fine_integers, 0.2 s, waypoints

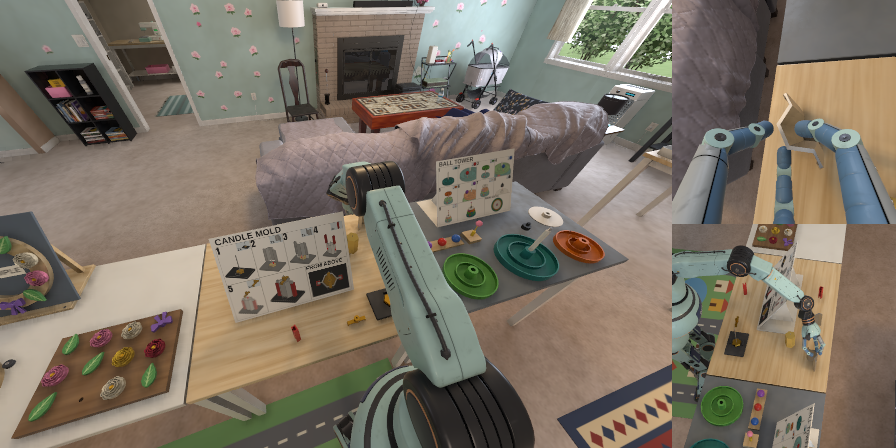R 649 -329 97, 20 -58 -79, -67 50 -54, 29, tips 0 -22 146, 20 11 146, -20 11 147. Base. Camera 39 168 784, 60 -36 -71, -52 -86 0
64943,-32904,9672,11715,-26763,10061,2923,0,-2247,14641,1966,1143,14647,-1951,1147,14691,0,0,0

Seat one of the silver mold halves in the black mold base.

64971,-32864,9269,11850,-26752,10082,2935,0,-2244,14680,1983,1094,14703,-1996,1096,14702,52,-27,-1
